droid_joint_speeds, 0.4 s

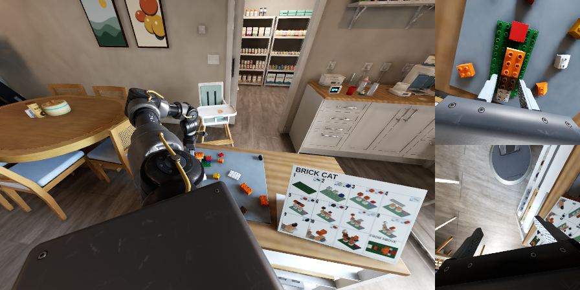R joints 126 22 -93 132 -74 32 -156, 364 -130 370, 0 0 -100, 0 100 0, 110. L joints 74 101 -104 81 -61 8 -128, 202 752 80, 0 0 -100, -33 -94 0, 44. Torso joints 802. Base. Head 67 39. Camera 83 78 689, 30 72 -63, 92 -39 0

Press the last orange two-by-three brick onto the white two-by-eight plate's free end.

[0.00, 0.01, 0.00, 0.01, 0.00, 0.00, 0.00, 0.00, 0.01, 0.03, 0.09, 0.06, -0.09, -0.03, 0.01, 0.60, 0.000, 0.000, 0.000, 0.000, 0.00, 0.00]
